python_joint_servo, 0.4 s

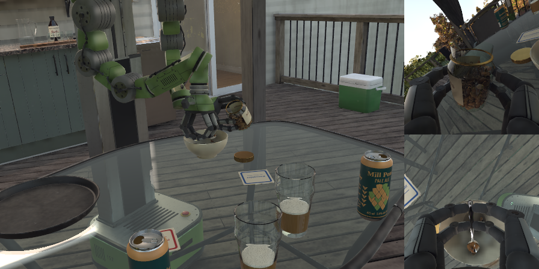R joints -11 -11 58 69 109 146 -61, 504 -170 72, 9 -19 -98, -99 -14 -6, 4, tips 18 -11 131, 18 9 130, -18 9 131, -18 -9 131. L joints -43 -33 32 92 86 57 -60, 509 54 96, 99 9 -14, -1 -81 -58, 66, tips 19 41 146, 18 -41 146, -18 -42 146, -18 40 146. Torso joints 607. Camera 1283 -1107 518, -60 73 -33, 78 62 -5
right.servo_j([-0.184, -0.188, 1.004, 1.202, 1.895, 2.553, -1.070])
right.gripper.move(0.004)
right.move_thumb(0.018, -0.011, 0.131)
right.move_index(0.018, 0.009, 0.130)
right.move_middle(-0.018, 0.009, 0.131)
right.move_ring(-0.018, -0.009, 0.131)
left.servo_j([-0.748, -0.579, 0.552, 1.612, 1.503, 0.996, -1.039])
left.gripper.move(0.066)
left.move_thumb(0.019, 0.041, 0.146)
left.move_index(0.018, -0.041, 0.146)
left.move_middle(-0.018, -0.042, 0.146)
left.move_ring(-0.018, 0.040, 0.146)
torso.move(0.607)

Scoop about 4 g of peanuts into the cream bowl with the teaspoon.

right.servo_j([-0.047, -0.144, 1.005, 1.172, 2.087, 2.583, -1.228])
right.gripper.move(0.000)
right.move_thumb(0.018, -0.008, 0.129)
right.move_index(0.018, 0.005, 0.128)
right.move_middle(-0.018, 0.005, 0.129)
right.move_ring(-0.018, -0.003, 0.127)
left.servo_j([-0.749, -0.579, 0.553, 1.613, 1.503, 0.997, -1.040])
left.gripper.move(0.051)
left.move_thumb(0.019, 0.002, 0.134)
left.move_index(0.018, 0.010, 0.127)
left.move_middle(-0.018, 0.010, 0.127)
left.move_ring(-0.018, -0.009, 0.128)
